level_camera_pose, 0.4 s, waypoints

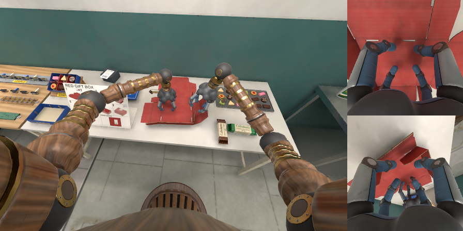R 166 689 562, -31 95 -1, -94 -30 -17, 69, tips 0 -44 179, 46 0 179, 0 44 179, -34 -1 176. L -49 792 640, 0 100 0, -68 0 73, 75, tips 0 44 179, 48 2 181, -4 -51 181, -48 -1 181. Base. Head 5 55. Camera 1682, 0 82 57, 100 0 0
R542672391469595499406470483069t500500500i500500500m500500500r500500500 L488698410500600500432500573075t500500500i500500500m500500500r500500500 B500500500 E500500

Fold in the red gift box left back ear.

R527675396489599498415489448070i499500500m500501500r489501503 L483680412500600500431500573070t500501500i497497498m503505498r502501498
